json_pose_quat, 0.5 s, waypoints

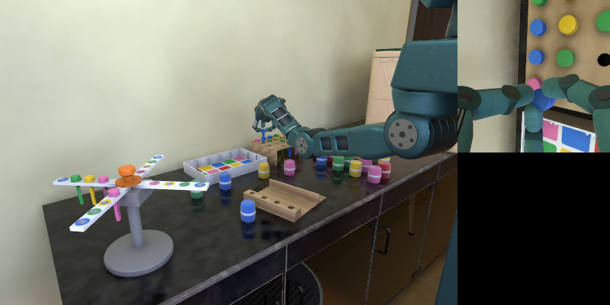R 838 -82 148, 58 -25 -78, -72 30 -63, 14, tips 0 -9 147, 15 9 151, -16 9 151. Base. Camera -291 598 475, 87 -39 -32, -42 -91 -4
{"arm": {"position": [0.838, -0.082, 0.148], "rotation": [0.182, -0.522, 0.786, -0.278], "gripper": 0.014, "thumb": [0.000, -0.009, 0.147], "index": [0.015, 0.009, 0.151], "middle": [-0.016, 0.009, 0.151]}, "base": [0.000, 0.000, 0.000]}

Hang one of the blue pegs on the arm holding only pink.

{"arm": {"position": [0.838, -0.080, 0.168], "gripper": 0.000, "index": [0.002, 0.002, 0.144], "middle": [-0.003, 0.002, 0.144]}}
